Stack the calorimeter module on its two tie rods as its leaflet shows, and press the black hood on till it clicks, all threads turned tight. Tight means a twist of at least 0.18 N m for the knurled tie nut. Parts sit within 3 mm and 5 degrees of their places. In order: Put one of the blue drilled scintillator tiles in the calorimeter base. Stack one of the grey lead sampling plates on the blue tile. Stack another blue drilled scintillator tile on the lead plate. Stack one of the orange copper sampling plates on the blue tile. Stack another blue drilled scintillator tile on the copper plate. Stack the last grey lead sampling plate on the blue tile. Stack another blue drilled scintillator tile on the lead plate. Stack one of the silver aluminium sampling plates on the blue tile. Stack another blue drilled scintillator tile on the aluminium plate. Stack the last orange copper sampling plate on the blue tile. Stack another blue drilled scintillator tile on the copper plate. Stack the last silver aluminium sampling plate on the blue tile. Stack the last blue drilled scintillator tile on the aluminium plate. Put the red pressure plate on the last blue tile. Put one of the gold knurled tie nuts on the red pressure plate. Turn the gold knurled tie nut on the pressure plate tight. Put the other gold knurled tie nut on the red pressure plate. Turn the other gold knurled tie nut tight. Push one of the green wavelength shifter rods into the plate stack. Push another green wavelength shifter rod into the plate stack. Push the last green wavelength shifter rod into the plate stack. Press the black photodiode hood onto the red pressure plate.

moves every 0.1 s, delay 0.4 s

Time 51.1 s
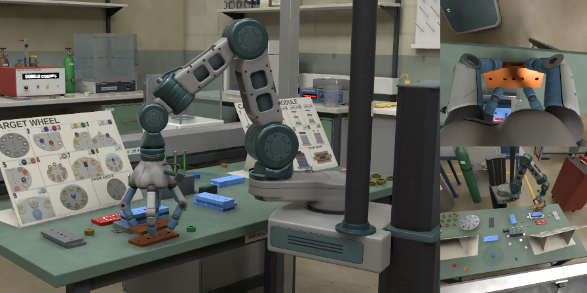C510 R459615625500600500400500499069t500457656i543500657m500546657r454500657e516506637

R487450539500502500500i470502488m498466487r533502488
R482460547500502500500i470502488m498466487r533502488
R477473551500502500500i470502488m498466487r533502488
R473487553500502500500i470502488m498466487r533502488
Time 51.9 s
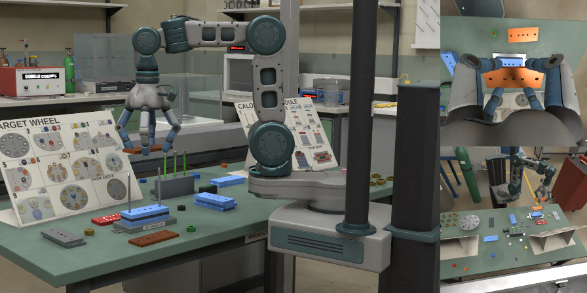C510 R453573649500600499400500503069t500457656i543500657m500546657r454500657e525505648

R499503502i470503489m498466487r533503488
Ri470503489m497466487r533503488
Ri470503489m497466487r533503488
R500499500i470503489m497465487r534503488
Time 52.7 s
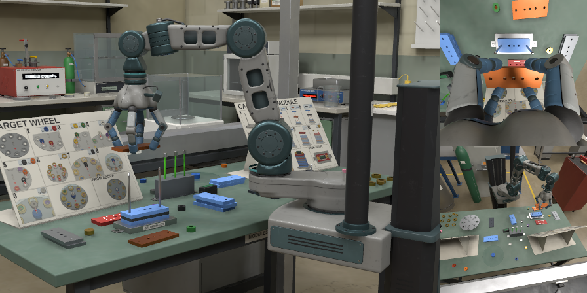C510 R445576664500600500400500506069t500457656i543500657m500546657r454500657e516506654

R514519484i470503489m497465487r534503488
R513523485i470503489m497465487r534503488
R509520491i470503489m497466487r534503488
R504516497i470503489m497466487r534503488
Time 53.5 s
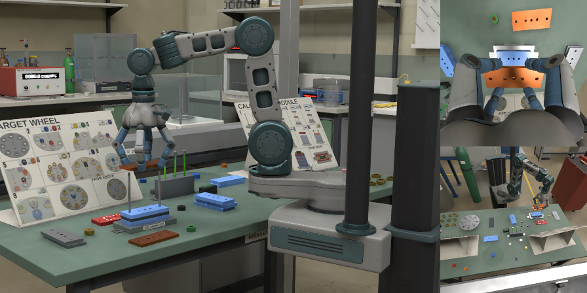C510 R451586657500600500400500506069t500457656i543500657m500545657r455500657e521505651

Ri470503489m497466487r534503487
Ri470503489m497465487r534503487
Ri470503489m497465487r534503487
R501504500i470503489m497465487r534503487
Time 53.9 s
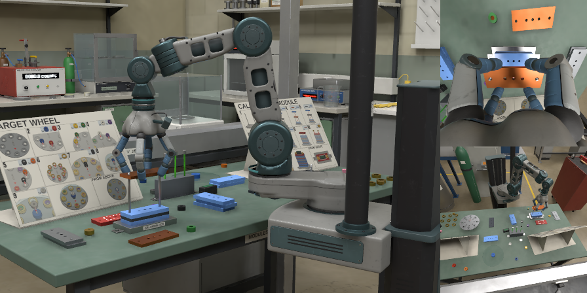C510 R451592657500600500400500506069t500457656i543500657m500545657r455500657e520505651

R501513500i471503489m497465487r534503487
R500524500t500517495i471503489m497466487r534503487
R500533500i471503489m497465487r534503487
R501536500i471503489m497465487r534503487
R501534500i471503489m497465487r534503487
R501527500i471504489m497466487r534503487
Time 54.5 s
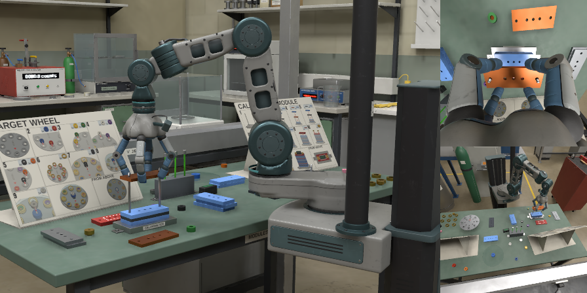C510 R451593657500600500400500506069t500457656i543500657m500545657r455500657e519506651

R500518500i471504489m497466487r534503487
R500509500i471504489m496466487r534503487
Ri471504489m496465487r534504487
Ri471504489m496466487r535504487
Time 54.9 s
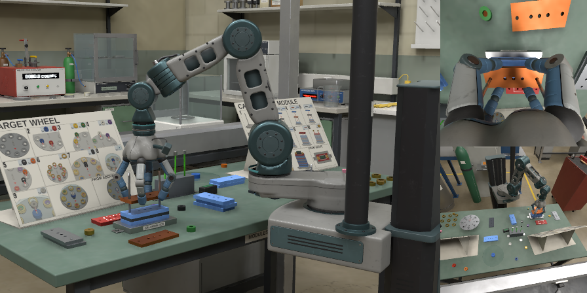C510 R451609657500600500400500506069t500457656i543500657m500545657r455500657e513507652

Ri471504489m496466487r535504487
Ri471504489m496466487r535504487
R501500500t500513497i478503493m497473491r527503491
Rt500504499i492501498m499491498r509501498
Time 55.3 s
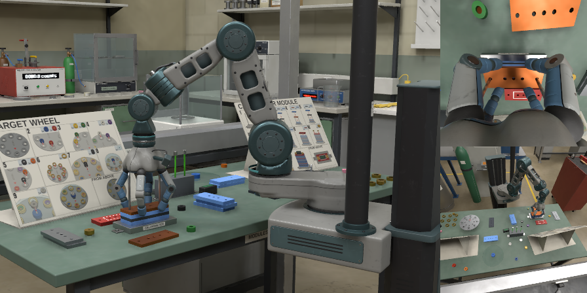C510 R451615657500600500400500506069t500457656i543500657m500545657r455500657e510508652

Rt500499500i501500500m500501500r499500500
Rt500497500i503500500m500503500r497500500
Rt500495500i504500500m500504500r496500500
Rt500485500i516500500m500513500r486500500
Rt500484501i517500500m500515500r485500500
Rt500491501i511500500m500509500r491500500
Ri503500500m500502500r498500500
Rt500501500
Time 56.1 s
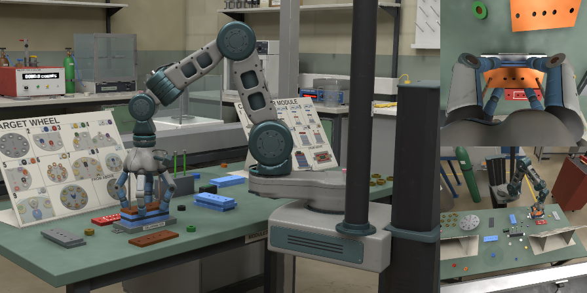C510 R451615657500600500400500506075t500454656i546500657m500548657r452500657e510508652

R500498501r502500500
R500488501
R500476500
R500459500
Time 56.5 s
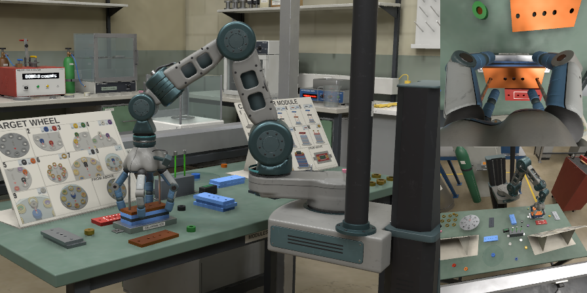C510 R451615657500600500400500506102t500440657i560500657m500561657r439500657e510508652

R500448500
R500448500
R500456501
R503469506
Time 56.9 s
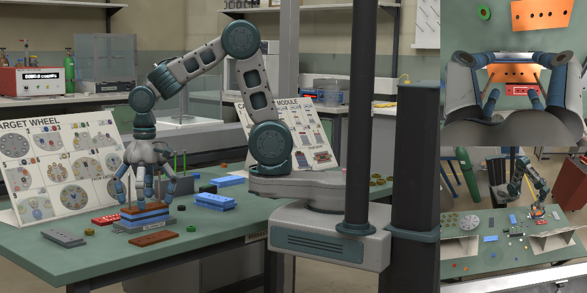C510 R451608657500600500400500506101t500440657i560500657m500560657r440500657e513507652

R507481515
R515487531
R521489545e517499511
R526491554
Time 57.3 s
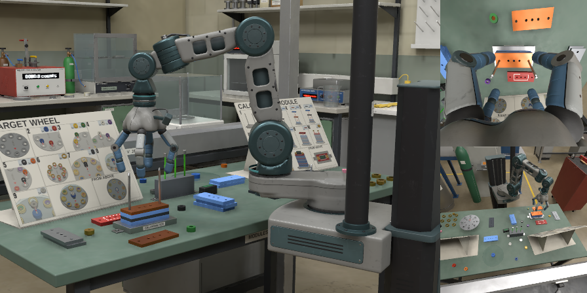C510 R451589657500600500400500506101t500440657i560500657m500560657r440500657e521505652

R527492557
R527494559
R526495559
R526496559
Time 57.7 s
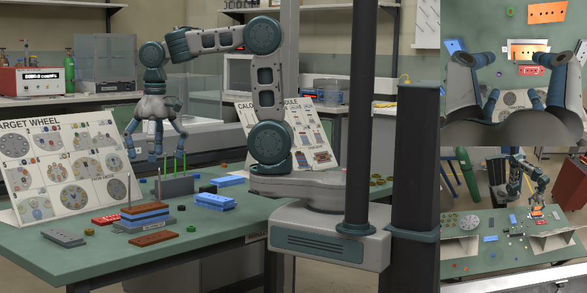C510 R458582672500600500400500506101t500440657i560500657m500560657r440500657e527505655

R526496559
R526498559
R526499559
R526501559
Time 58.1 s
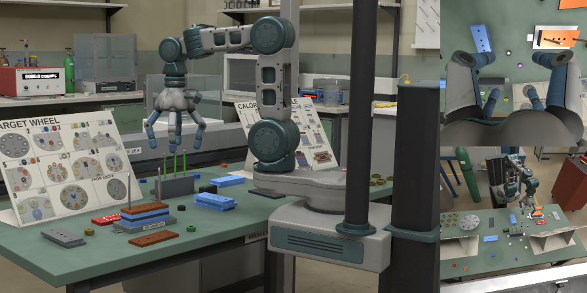C510 R470579697500600500400500506101t500440657i560500657m500560657r441500657e533504663

R526503559
R526507558
R527511557
R527517556
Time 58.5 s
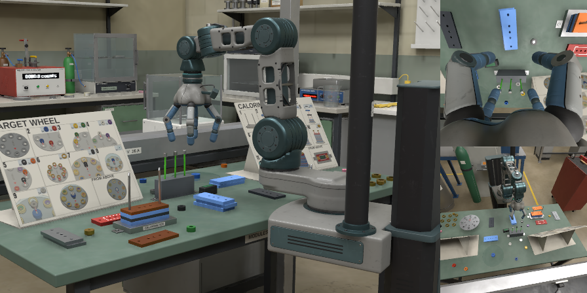C510 R482578722500600500400500506101t500440657i560500657m500560657r441500657e535505673

R527523554
R524530551
R522535548
R518538545
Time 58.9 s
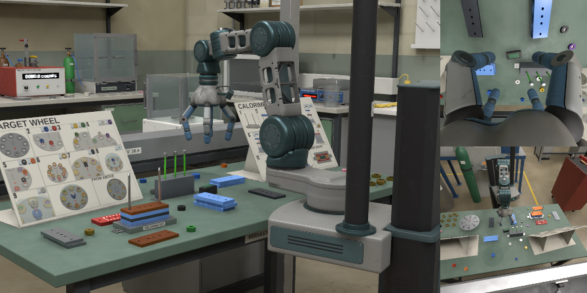C510 R493582747500600499400500506101t500440657i560500657m500560657r441500657e535506687

R515538541
R510531530
R505522518
R501512508
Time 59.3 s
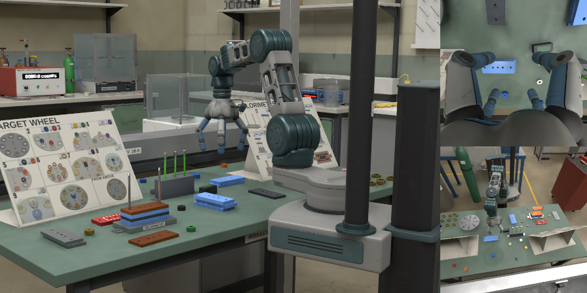C510 R504595768500600499400500506101t500440657i560500657m500560657r441500657e536511704

hold
hold
hold
hold
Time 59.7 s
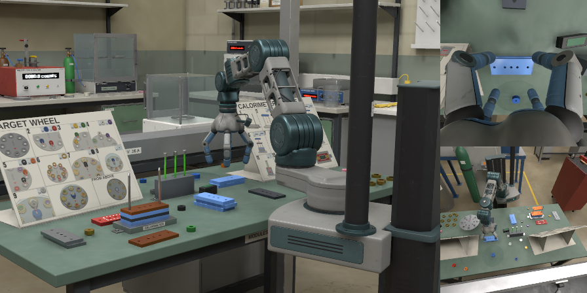C510 R508606779500600499400500506101t500440657i560500657m500560657r441500657e535518717

hold
R500509501t500505500i495500500m500495500r504500500
R501520503t500506500i490500500m500491500r510500500
R501529504t500504500i496500500m500496500r504500500
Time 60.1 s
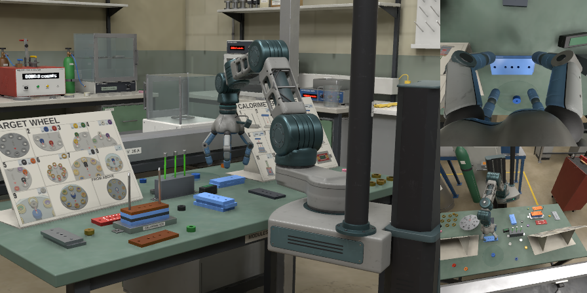C510 R508607780500600500400500506101t500440657i560500657m500560657r441500657e535519717

R501531504t500508499i488500499m500488499r512500499
R501526501t500499500i501500500m500501500r498500500
R500517500t500498500
R500508500
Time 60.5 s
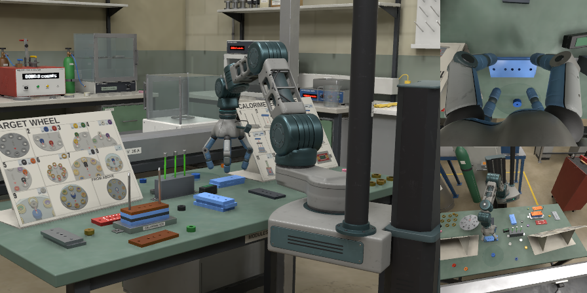C510 R508613781500600500400500506091t500445657i554500657m500555657r446500657e535520719

hold
hold
hold
hold
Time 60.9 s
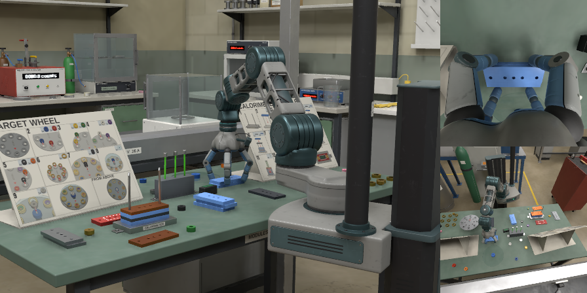C510 R508623781500600500400500506089t500446657i553500657m500553657r447500657e533524722

Rt500505500i495500500m500495500r505500500
hold
Rt500505500i495500500m500495500
Rt500505500i495500500m500495500r505500500
Rt500505500i495500500m500495500
Rt500504500i495500500m500495500r504500500
Rt500499500i495500500m500500501r504500500
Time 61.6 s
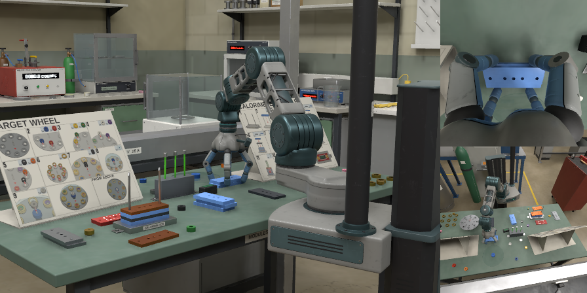C510 R508623781500600500400500506086t500448657i552500657m500553657r447500657e533524723

Rt500503499i494500499m500494499r505500499
Rt500510498i485500496m500484496r515500497
Rt500517496i476500493m500475493r524500494
Rt500516496i475500492m500475492r524500493
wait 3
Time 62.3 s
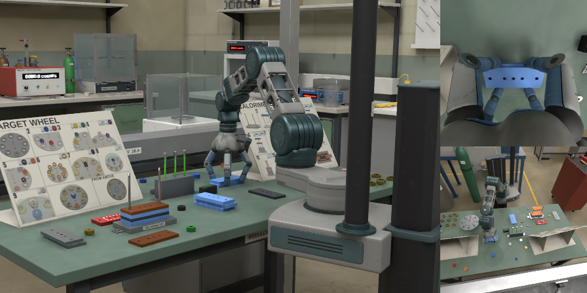C510 R508623781500600500400500506072t500455657i545500657m500546657r454500657e533524723

hold
R500499500
R500498500
R500497500
R500495500
R500488499
R500480496
R498472484
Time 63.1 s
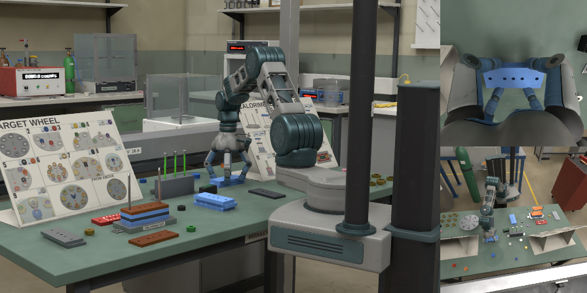C510 R508622781500600500400500506070t500456657i544500657m500545657r455500657e533524722

R497468469
R494464456
R491462448
R488463445
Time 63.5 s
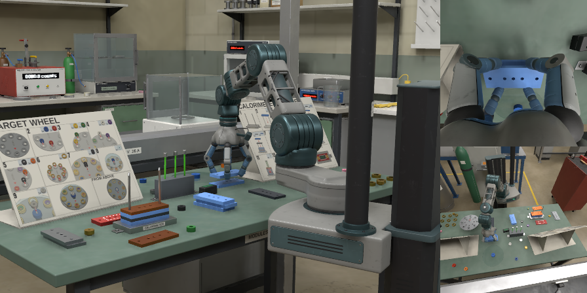C510 R508616780500600500400500506070t500456657i544500657m500545657r455500657e534522720

R485466443
R482469443
R478471442
R475473442
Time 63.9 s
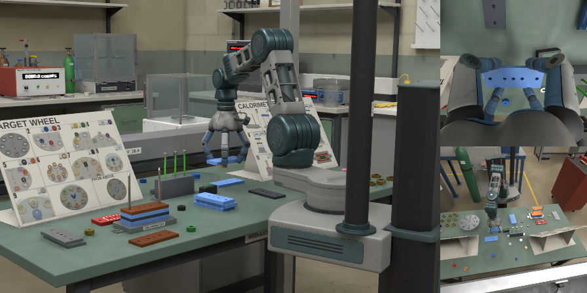C510 R505601761500600501400500506070t500456657i544500657m500545657r455500657e536511704

R472475443
R469477444
R466479444
R464482444
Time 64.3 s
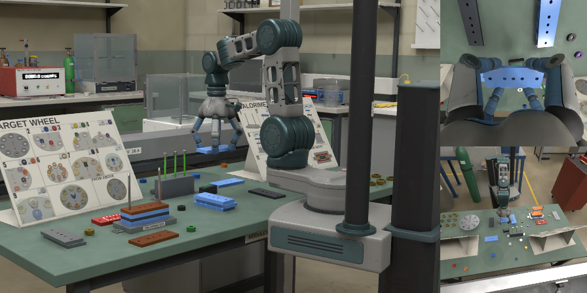C510 R497588737500600501400500506070t500456657i544500657m500545657r455500657e539505683

R463484445499500500500
R462487445
R461489446
R460492446
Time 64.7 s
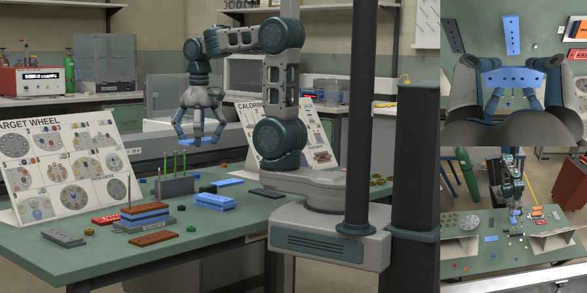C510 R483578713500600501400500506070t500456657i544500657m500545657r455500657e539504669

R459495447
R459498448
R461502451
R469506462
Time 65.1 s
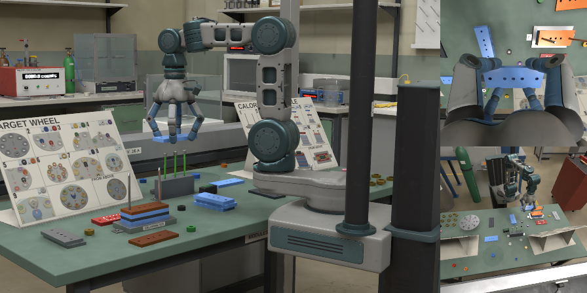C510 R467573690500600501400500506070t500456657i544500657m500545657r455500657e534504662

R479508474
R489506487
R495504495
hold
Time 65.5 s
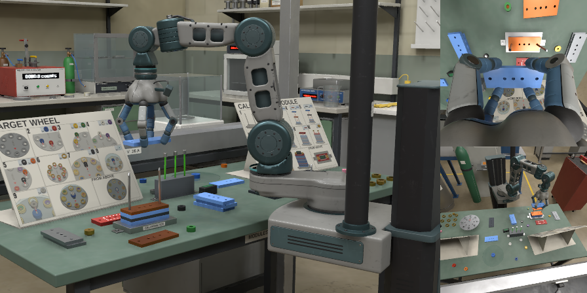C510 R450573669501600500400501506070t500456657i544500657m500545657r455500657e521505656

R500501501
hold
hold
R506506494
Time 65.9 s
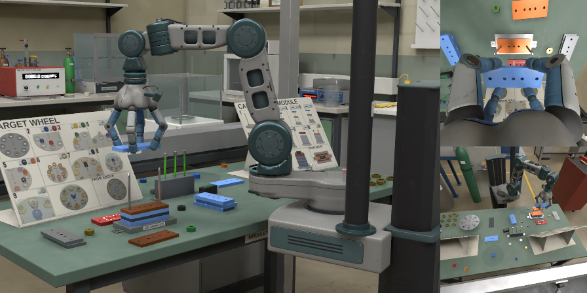C510 R445575664500600500400500506070t500456657i544500657m500545657r455500657e516506654

R512514487
R515520483e512497490
R513523485e509498490
R508521492
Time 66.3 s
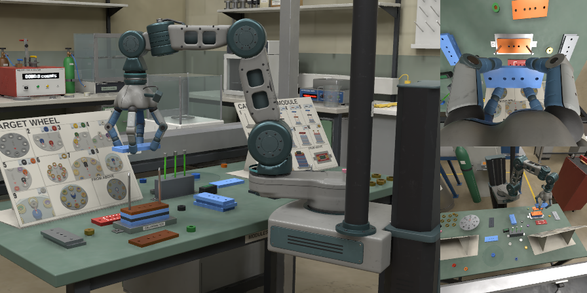C510 R445576664500600500400500506070t500456657i544500657m500545657r455500657e516506654

R503517498
R500514500
R500513500
R500508500
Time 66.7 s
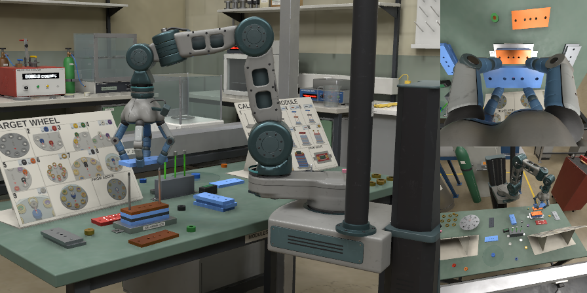C510 R450584658500600500400500506070t500456657i544500657m500545657r455500657e521505651

hold
hold
hold
R500508500
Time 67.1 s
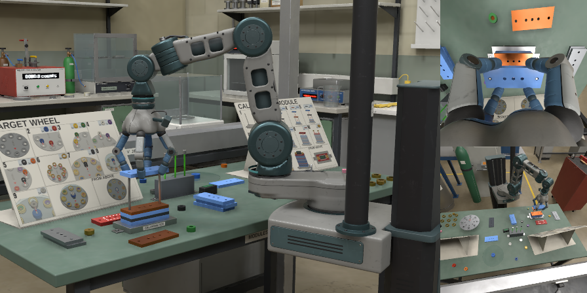C510 R451591657500600500400500506070t500456657i544500657m500545657r455500657e520505650

R500519500
R500529500
R501534500
R501534500
R500529501
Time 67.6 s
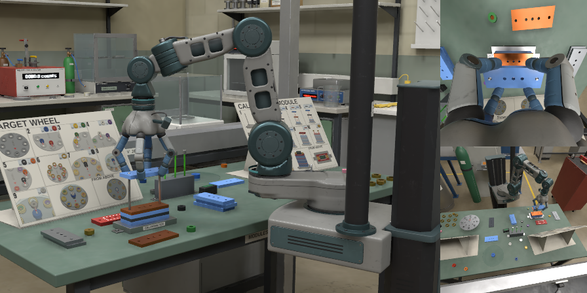C510 R451591657500600500400500506070t500456657i544500657m500545657r455500657e519506650

R500521500
R500513500
R501506500
hold
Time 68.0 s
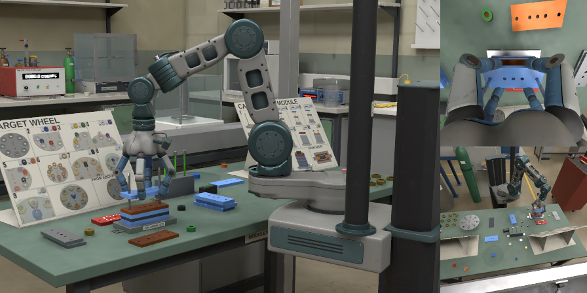C510 R451606657500600500400500506070t500456657i544500657m500545657r455500657e514507651

hold
Rt500507498i488500497m500488497r512500497
Rt500501500i500500499m500500499r500500499
Rt500498500i502500500m500502500r498500500
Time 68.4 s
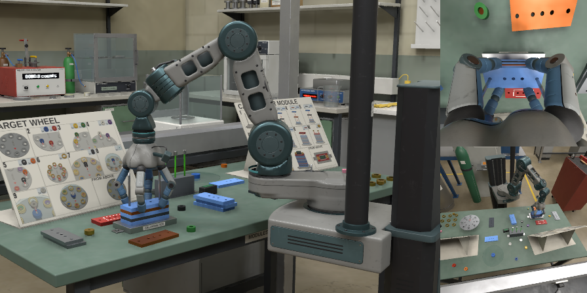C510 R451613657500600500400500506070t500456657i544500657m500545657r455500657e511508651

Rt500496500i504500500m500504500r496500500
Rt500490500i510500500m500510500r490500500
Rt500485500i515500500m500514500r485500500
Rt500489500i512500500m500511500r489500500
Rt500496500i505500500m500505500r495500500
Rr500500501
Rt500501501
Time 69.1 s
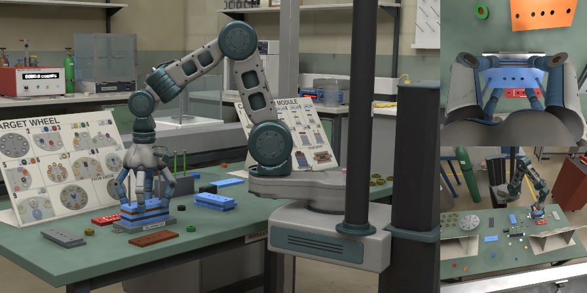C510 R451612657500600500400500506086t500448657i552500657m500553657r447500657e511508651

R500494500
R500483500
R500467500
R500453500
R500449500
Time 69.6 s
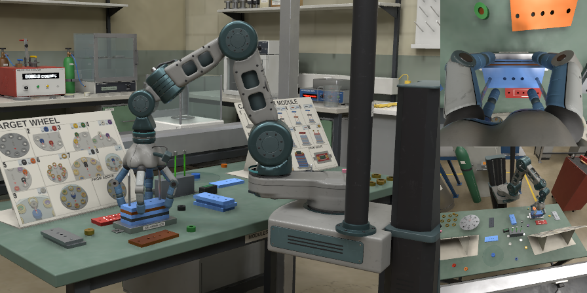C510 R451612657500600500400500506101t500440657i560500657m500560657r440500657e511508651

R500456500
R503468503500503499500
R507479508500509499500
R517486518500515500500
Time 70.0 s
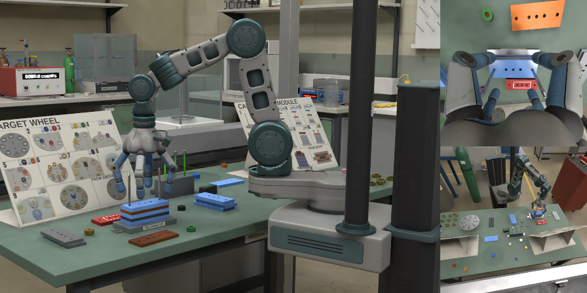C510 R451603657500600500400500506100t500441658i560500657m500560657r441500658e517506651

R531488531500519500500
R542490541500520500500
R546493545500519499500
R546499545500518499500
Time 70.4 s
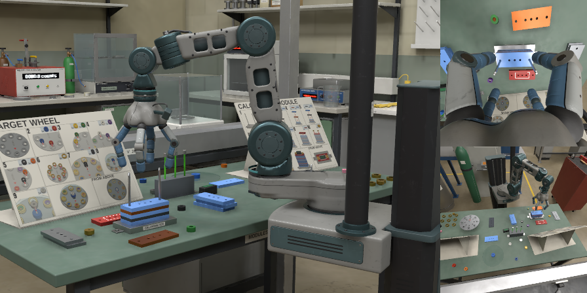C510 R452585659500600500401500512100t500441658i560500657m500560657r441500658e523505651

R546503545500518499500
R546507546500519499500
R546511546500519499500
R545515545500519499500
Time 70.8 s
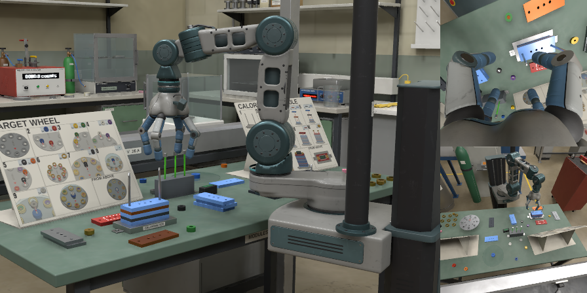C510 R468581674499600500408499539100t500441658i560500657m500560657r441500658e536505652

R544517545500520499500
R543519545500520499500
R542520545501520500500
R542521546501520500500
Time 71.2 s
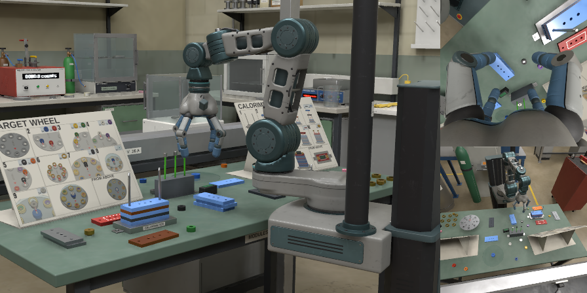C510 R485583691499600500420500560100t500441658i560500657m500560657r441500658e547506653

R542521546501520499500
R541521546501521499500
R541521546501522500500
R539522544501524500500
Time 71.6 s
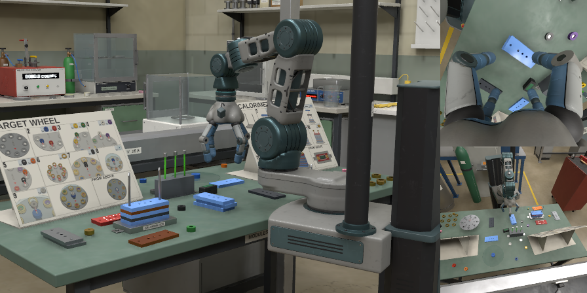C510 R506591712499600499444500583100t500441658i560500657m500560657r441500658e548506657

R535523540501526499500
R526521529501524499500
R514516516501519500500
R505510506501512500500
